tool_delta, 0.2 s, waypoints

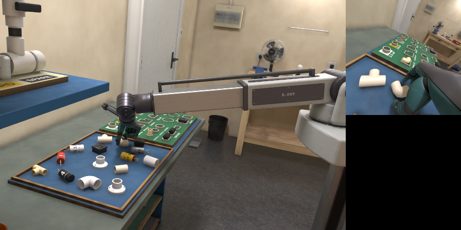R -161 494 1167, -24 97 8, 35 0 94, 28, tips 15 15 122, 15 79 123, 6 36 87, -9 32 78, -18 32 70. Base. Camera 1337, 3 30 95, 99 -11 0

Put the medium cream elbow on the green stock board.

R498500507500500500496t501503500i500494500m500499499r500499499l501500499 B500500500
